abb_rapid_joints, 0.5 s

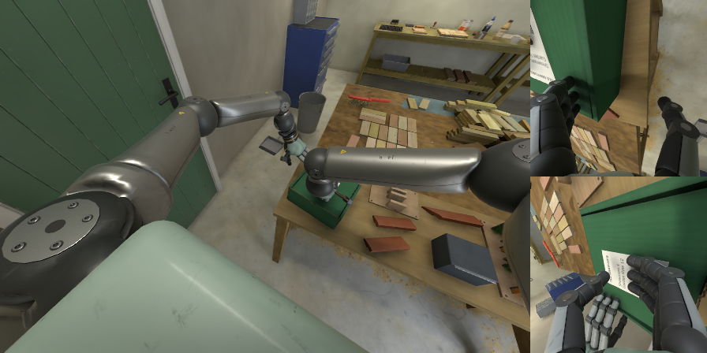R joints 97 -5 -116 92 -75 -34 20, 596 32 117, 65 -11 -75, -73 14 -66, 25, tips 0 -22 145, 23 20 146, 0 20 146, -23 20 146. L joints 82 32 -93 61 -63 16 22, 677 176 80, 9 -42 -90, 16 90 -40, 118, tips 0 69 145, 23 -68 147, 0 -66 146, -23 -67 147. Torso joints 730. Base. Camera 120 41 671, 55 32 -77, 50 -86 0
T_ROB_R: MoveAbsJ [96.9,-4.6,-116.4,91.9,-75.5,-33.9,20.2], vmax, fine, tool0;
T_ROB_R: g_MoveTo 25.0;
T_ROB_R: Set_thumb [0.0,-22.4,145.2];
T_ROB_R: Set_index [23.0,20.2,146.0];
T_ROB_R: Set_middle [0.0,20.3,146.2];
T_ROB_R: Set_ring [-23.0,20.3,146.4];
T_ROB_L: MoveAbsJ [81.5,31.8,-92.8,60.5,-63.1,16.0,22.5], vmax, fine, tool0;
T_ROB_L: g_MoveTo 117.9;
T_ROB_L: Set_thumb [0.0,69.2,144.9];
T_ROB_L: Set_index [23.0,-68.3,146.5];
T_ROB_L: Set_middle [0.0,-66.4,146.4];
T_ROB_L: Set_ring [-23.0,-67.3,146.8];
Set_torso [729.7];
Set_base [0.0,0.0,0.0];

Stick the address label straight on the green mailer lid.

T_ROB_R: MoveAbsJ [101.9,-6.5,-119.3,89.3,-71.3,-27.4,18.3], vmax, fine, tool0;
T_ROB_R: g_MoveTo 26.7;
T_ROB_R: Set_thumb [0.0,-22.6,145.2];
T_ROB_R: Set_index [23.0,21.5,146.7];
T_ROB_R: Set_middle [0.0,21.5,146.7];
T_ROB_R: Set_ring [-23.0,22.0,146.5];
T_ROB_L: MoveAbsJ [81.4,31.3,-93.2,61.1,-62.8,14.0,23.4], vmax, fine, tool0;
T_ROB_L: g_MoveTo 114.6;
T_ROB_L: Set_thumb [0.0,69.2,144.4];
T_ROB_L: Set_index [23.0,-60.8,149.3];
T_ROB_L: Set_middle [0.0,-63.9,147.1];
T_ROB_L: Set_ring [-23.0,-66.6,146.5];
Set_torso [728.6];
Set_base [0.0,-0.1,0.0];
